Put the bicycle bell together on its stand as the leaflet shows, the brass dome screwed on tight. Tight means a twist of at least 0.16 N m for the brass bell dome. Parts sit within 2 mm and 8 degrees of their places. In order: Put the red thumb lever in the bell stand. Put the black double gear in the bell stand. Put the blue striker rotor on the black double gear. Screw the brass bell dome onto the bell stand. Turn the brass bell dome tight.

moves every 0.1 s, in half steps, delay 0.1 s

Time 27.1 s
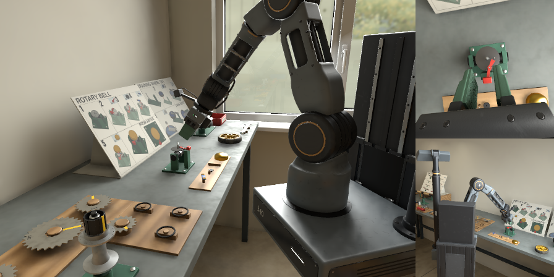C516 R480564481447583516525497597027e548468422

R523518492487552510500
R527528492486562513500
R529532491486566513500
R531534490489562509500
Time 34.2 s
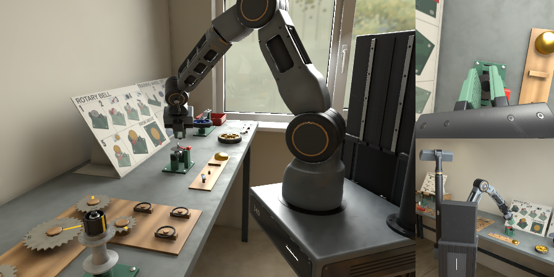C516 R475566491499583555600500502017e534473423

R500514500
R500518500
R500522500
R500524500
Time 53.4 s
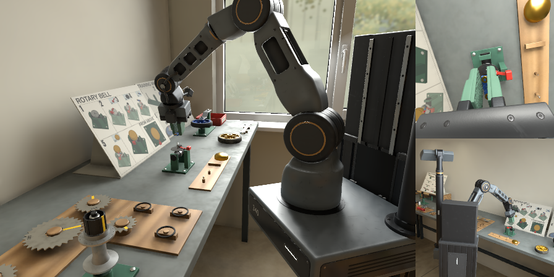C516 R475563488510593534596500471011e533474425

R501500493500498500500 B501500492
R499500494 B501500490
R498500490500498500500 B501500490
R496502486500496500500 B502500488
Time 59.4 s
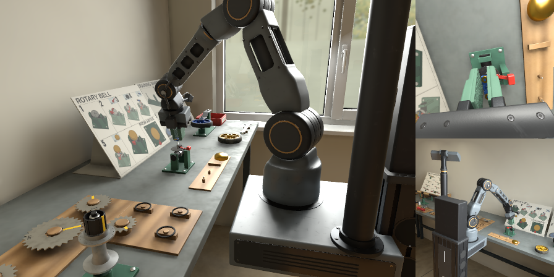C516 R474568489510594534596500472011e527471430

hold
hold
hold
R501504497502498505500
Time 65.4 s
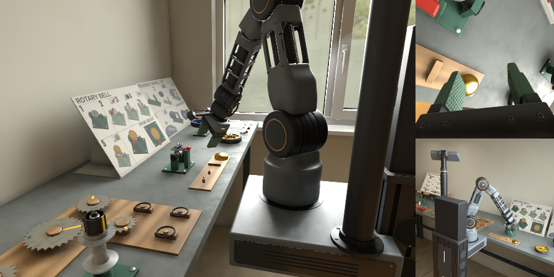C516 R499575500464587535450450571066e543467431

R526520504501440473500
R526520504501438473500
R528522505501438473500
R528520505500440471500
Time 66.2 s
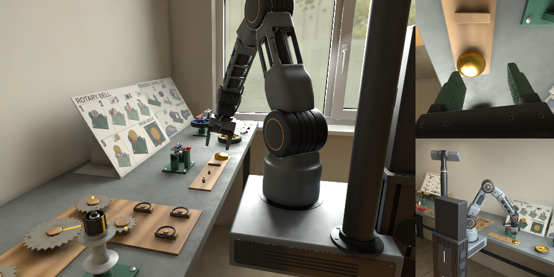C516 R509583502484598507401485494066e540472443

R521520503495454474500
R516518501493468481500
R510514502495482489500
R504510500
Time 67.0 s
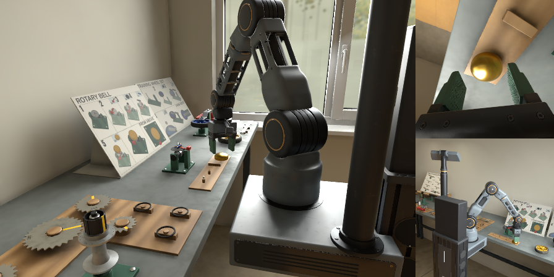C516 R513587503500600500407500463066e538475447

R499512498
R499520498
R500526500
R500524500
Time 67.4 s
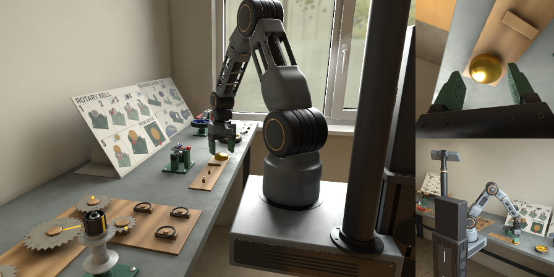C516 R512589503500600500407500463066e537476449

R502518499500500500500
hold
hold
R503500501
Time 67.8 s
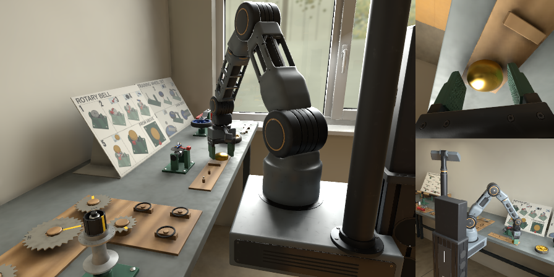C516 R512592502500600500407500463066e536477451

R503500501500500500482
hold
R502502499
hold
hold
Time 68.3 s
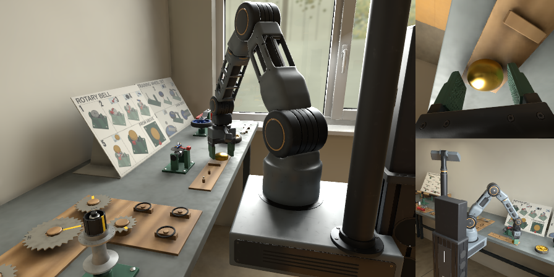C516 R512592503500600500407500463062e536477451

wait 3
R502502499500500500494
hold
hold
R502494499
R502486499500498500500
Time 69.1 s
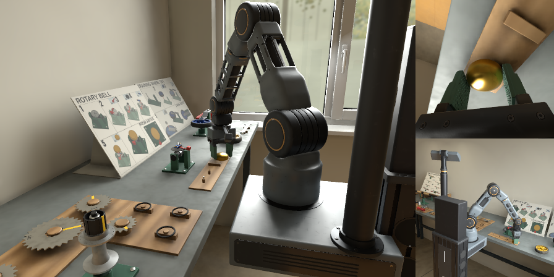C516 R512592503500600500407500463053e536477451

R499476498500492500500
R496470495500482500500
R488470492500462500500
R482476489500446500500
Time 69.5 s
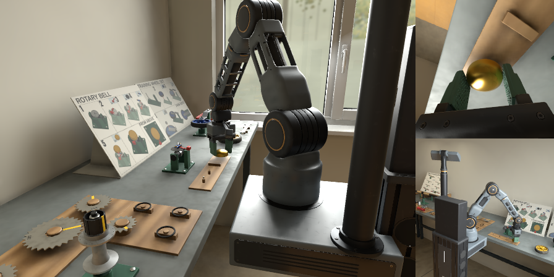C516 R511588502500600500409500458053e537475448

R476480487500434500500
R474480487503430501500
R474482486503428501500
R474482486500430500500
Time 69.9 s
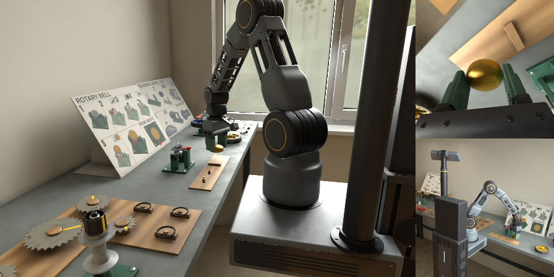C516 R507583500500600501436501423053e536474444

R474482486500430500500
R474482487503430501500
R476482487503428501500
R476482487502428499500
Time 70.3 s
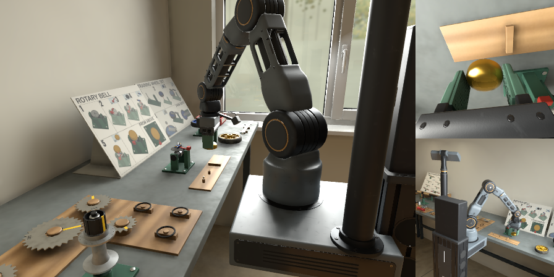C516 R501579497499600501482501402053e535472441

R474482486502428499500
R474480486502430499500
R474480486503428501500
R474482487504428500500
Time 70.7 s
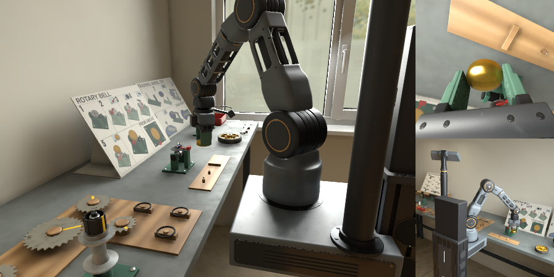C516 R495575495499600502533502406053e535471438

R474482487504430500500
R476480487504430498500
R475480485502428499500
R474482486502428499500
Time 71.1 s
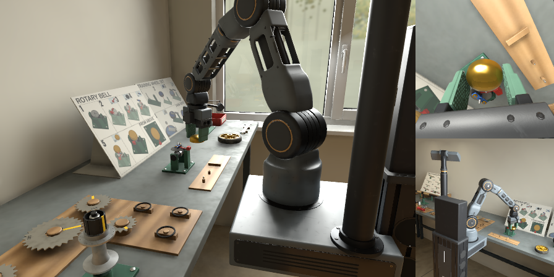C516 R489570492498600503576504435053e534470435

R474486486502430499500
R474490486504430498500
R473496484501428497500
R471500485501428497500
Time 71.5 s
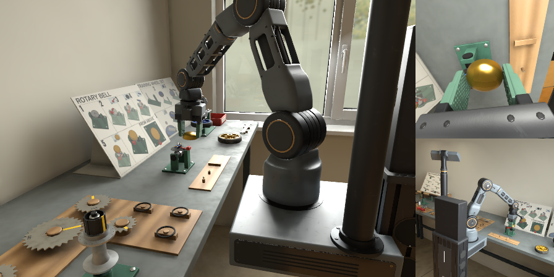C516 R482567489497600504599503487053e533470433

R471502485499430498500
R471502485499430498500
R474506486498436496500
R478508486498444496500
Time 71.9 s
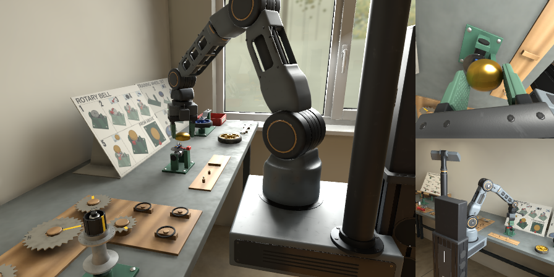C516 R477567486498600502595502532053e530471433

R487510491499462498500
R495510494499478498500
hold
hold
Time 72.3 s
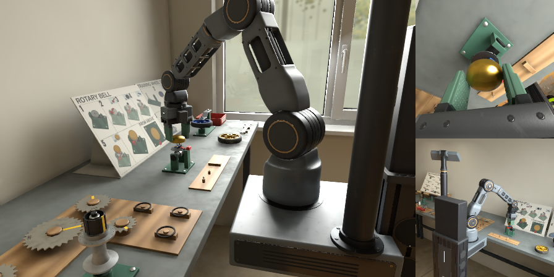C516 R473569484500600500581500559053e528472434

R502500499
hold
R502502499
R503506501
R504512500
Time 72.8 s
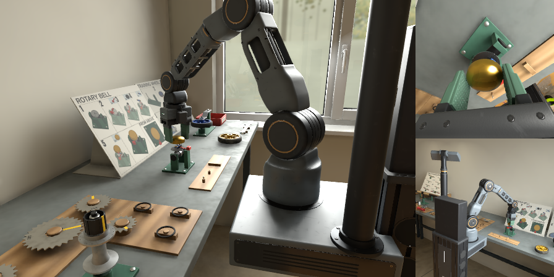C516 R473569484500600500581500559053e527472434

R504516500
R504516500
R503512501
R502510499
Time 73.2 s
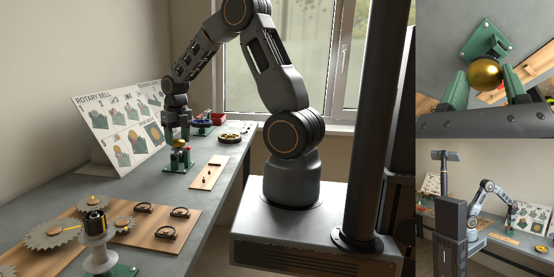C516 R473572484500600500581500559053e526473436

R504510498
R504510498
hold
hold
R502504499500528500500
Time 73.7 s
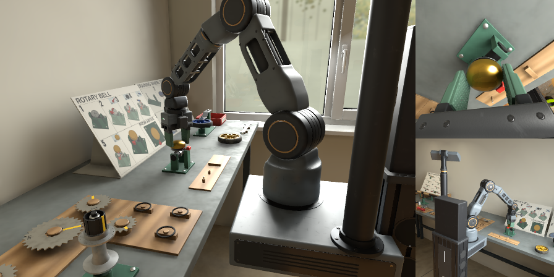C516 R473573484500600500581500559053e526473436

R502504499498560501500
R502502499498588501500
R502502499498606501500
R502502499501616502500
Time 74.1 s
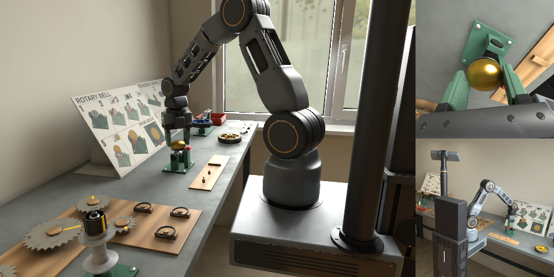C516 R473573484500600500596500527053e526473436

R502502499500616500500
R502502499498616501500
R502502499499616503500
R502502499499616503500
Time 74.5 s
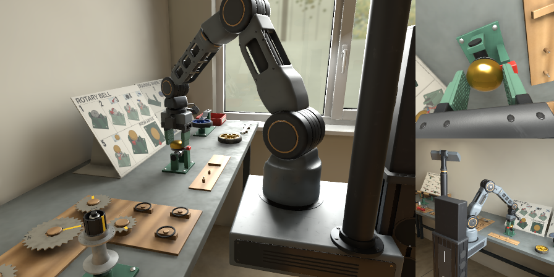C516 R473573484500600500585500447053e526473436

R502502499498616501500
R502502499498616501500
R502502499500616500500
R502502499498616501500
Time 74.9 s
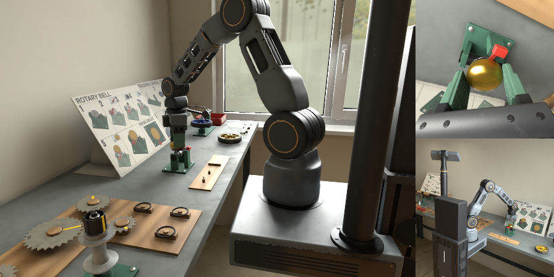C516 R473574484500600500517500402053e526473436

R502502499498616501500
R502502499498616501500
R502502499498616501500
R502502499499616503500
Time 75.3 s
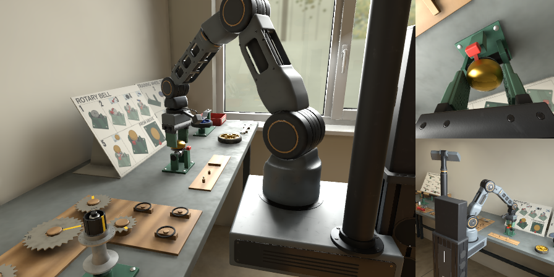C516 R473574484501600500439501421053e526473436

R502502499499616503500
R502502499499616503500
R502502499499616503500
R502502499499616503500
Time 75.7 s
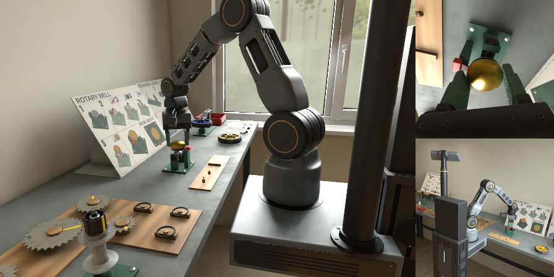C516 R473574484501600500400501493053e526474436

R502502499499616503500
R502502499499614503500
R502502499501616502500
R502502499501616502500
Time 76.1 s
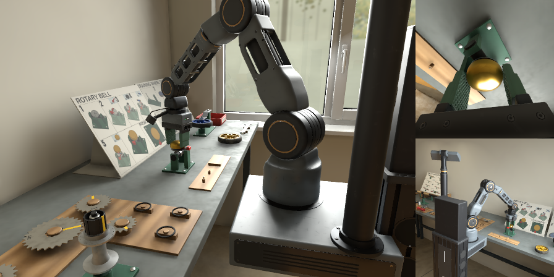C516 R473574484501600500427501569053e526474436

R502502499501616502500
R502500499501614502500
R502500499500612500500
R502500499500598500500
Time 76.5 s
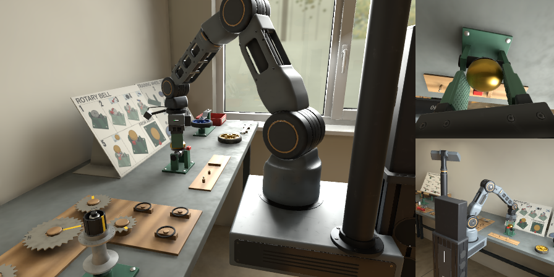C516 R473574484500600500512500599053e526473436

R502500499500578500510
R502500499501546502505
hold
hold
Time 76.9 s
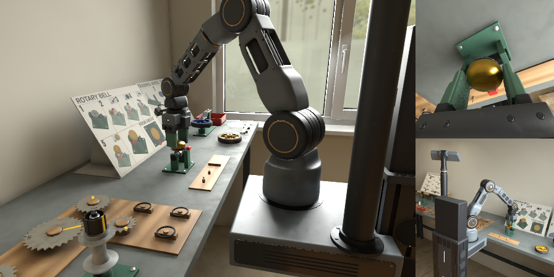C516 R473574484500600500555500584053e526473436

hold
hold
hold
hold
R504502498500470500500
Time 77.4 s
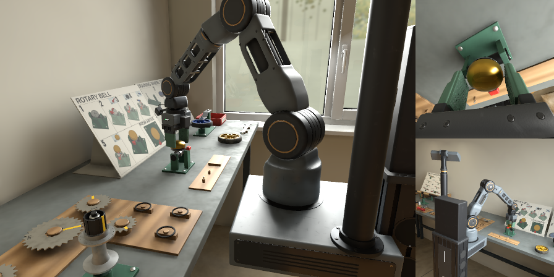C516 R473573484500600501556500583058e526473436

R504500500500438500500
R504500500500412500500
R503500501500396500500
R502502499502386499500
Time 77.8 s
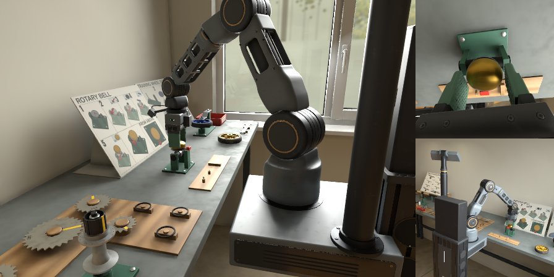C516 R473573484500600500501500600058e526473436

R502502499502384499500
R503500497502382499500
R502500499500384500500
R502500499500384500500
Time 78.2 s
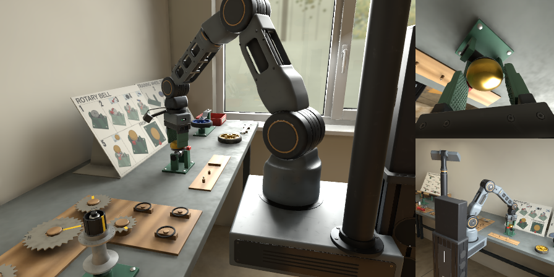C516 R473573484500600500434500575058e526473436

R503502501500384500500
R504502498502384499500
R504502498502384499500
R502500499502384499500
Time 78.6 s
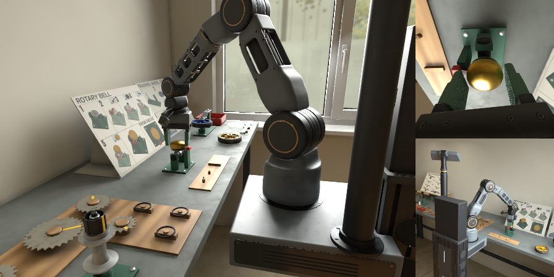C516 R473573484500600500400500502058e526473436

R502500499500384500500
R502502499500384500500
R502502499500386500500
R503500501502384499500
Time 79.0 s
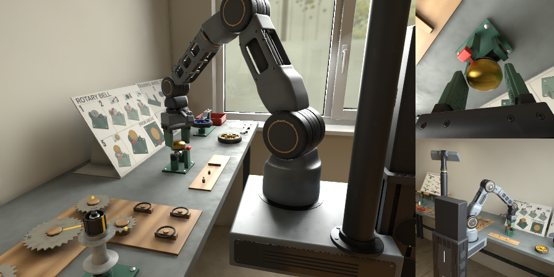C516 R473573484500600500432500427058e526473436

R504500500502384499500
R504500498502384499500
R502502499500384500500
R502502499500384500500
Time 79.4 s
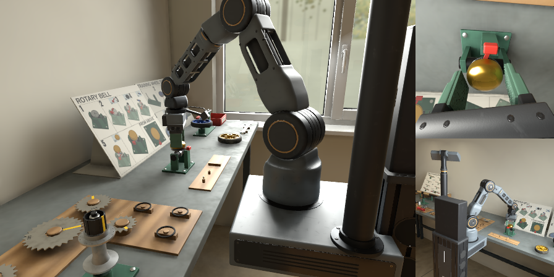C516 R473573484500600500508500400058e526473436

R502502499500384500500
R504500498503384501500
R502500499503384501500
R502500499500384500500
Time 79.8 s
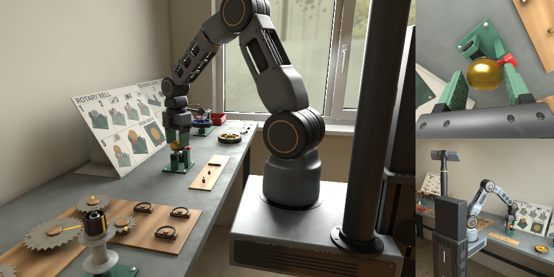C516 R473573484500600500579500439058e526473436

R502502499500384500500
R504502500502384499500
R504502500502386499500
R502502499500400500500
